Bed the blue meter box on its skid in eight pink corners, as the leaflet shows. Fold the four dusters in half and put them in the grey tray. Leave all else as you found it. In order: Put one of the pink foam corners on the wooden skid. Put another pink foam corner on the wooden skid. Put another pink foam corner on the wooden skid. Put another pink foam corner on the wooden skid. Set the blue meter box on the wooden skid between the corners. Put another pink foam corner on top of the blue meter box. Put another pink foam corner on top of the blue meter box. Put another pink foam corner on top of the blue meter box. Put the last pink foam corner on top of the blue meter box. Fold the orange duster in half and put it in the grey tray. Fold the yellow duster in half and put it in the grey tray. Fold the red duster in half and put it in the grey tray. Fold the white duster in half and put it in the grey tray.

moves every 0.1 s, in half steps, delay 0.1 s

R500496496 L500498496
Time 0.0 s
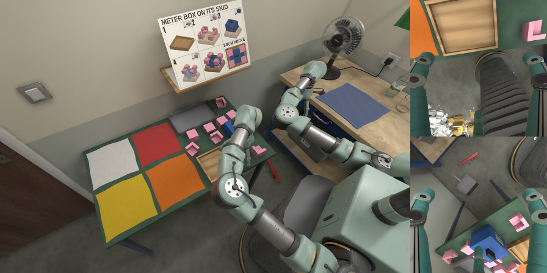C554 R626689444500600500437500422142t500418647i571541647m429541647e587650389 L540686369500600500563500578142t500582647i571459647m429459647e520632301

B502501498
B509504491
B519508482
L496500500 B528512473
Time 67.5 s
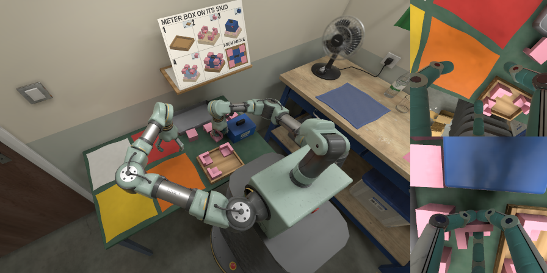C554 R524725428514598510508509401010t500488644i507500645m482510646e585674428 L459700386501600500501500600089t500553646i546474647m455474647e441648318

R500430478500512500500
R507452472500520500500i494501498
R512476466500528500500
R518488464500534500500
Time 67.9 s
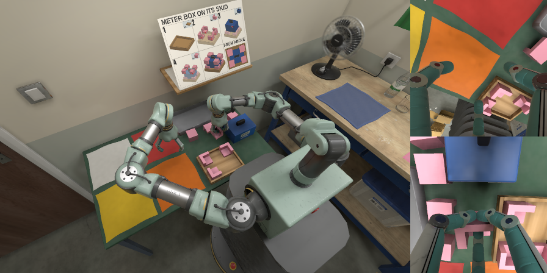C554 R524716423515598509498509400010t500488644i507500645m483509646e584664429 L459700386501600500501500600089t500553646i546474647m455474647e441648318

R519496460500538500500
R519498460500538500500i494500497
R519498460499538502500
R519498460499538502500
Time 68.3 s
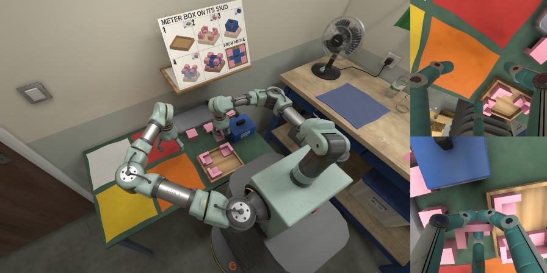C554 R527715416517598505475509404010t500488644i507500644m483509646e586660430 L459700386501600500501500600089t500553646i546474647m455474647e441648318

R519498460499538502500
R519498460498538499500e504490502
R519496460498536499500e502492501
R518496460500536500500i495500498
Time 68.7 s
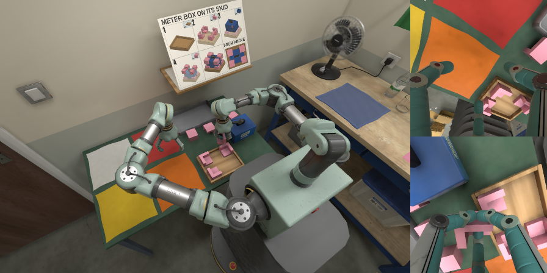C554 R530715409517599501453509412010t500488644i507500644m483509646e587657430 L459700386501600500501500600089t500553646i546474647m455474647e441648318

R518496460500536500500
R519498460500538500500m507496497
R519498460500538500500
R519498460499538502500
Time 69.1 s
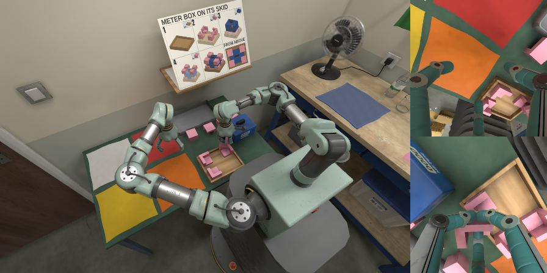C554 R533715402517599497434509426010t500488644i507500644m483509646e588654431 L459700386501600500501500600089t500553646i546474647m455474647e441648318

R519498460499538502500
R519498460498538499500
R518496462498536499500
R519498460498536499500e507498504
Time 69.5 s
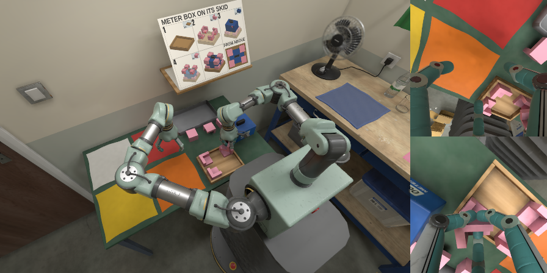C554 R536715395516598493418509444010t500488644i507500644m483509646e589651431 L459700386501600500501500600089t500553646i546474647m455474647e441648318

R519498460499538502500
R519498460500538500500
R519498460500538500500
R519496460500536500500
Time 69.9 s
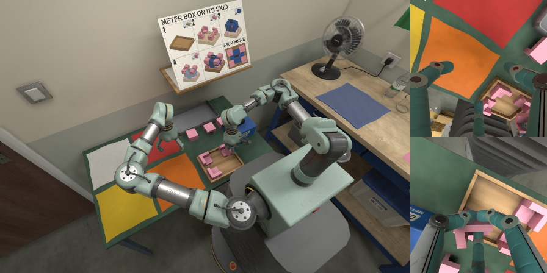C554 R539715387513599489407509464010t500488644i507500644m483509646e590649431 L459700386501600500501500600089t500553646i546474647m455474647e441648318

R519496460500536500500
R519498460500536500500m508496496
R519498460499536502500
R518502462499536502500
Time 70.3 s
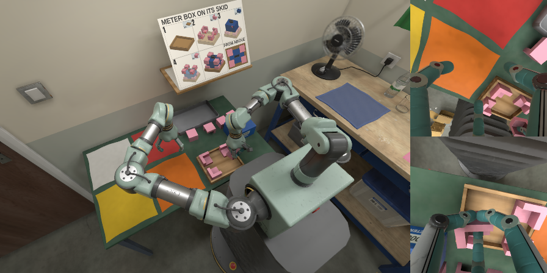C554 R542715380510599487401509487010t500488644i507500644m483509646e590647431 L459700386501600500501500600089t500553646i546474647m455474647e441648318

R516510468498528499500
R512524475498520499500
R511536483500510500500
R507542490e497544501
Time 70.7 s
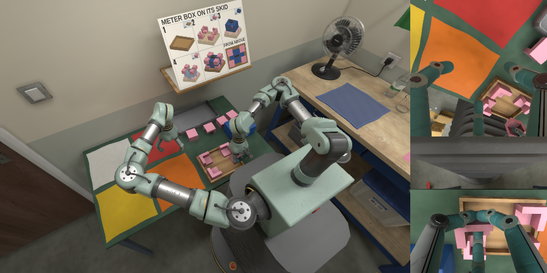C554 R544719375509598485400509501010t500488644i507500644m483509646e589648431 L459700386501600500501500600089t500553646i546474647m455474647e441648318

R505536494i496500498
R504526495
R504510497m508497497
hold
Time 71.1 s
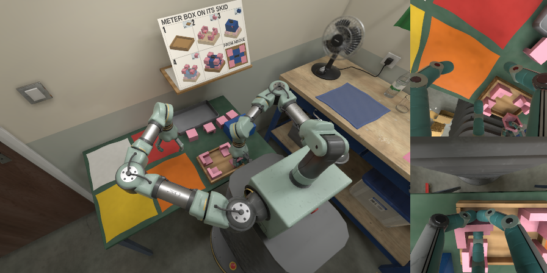C554 R544725375508599485400509501010t500488644i507500644m483509646e589653431 L459699386501600500501500600089t500553646i546474647m455474647e441648318

hold
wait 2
R503500499502502501500
R503500499504504502500
R503500499505504504500
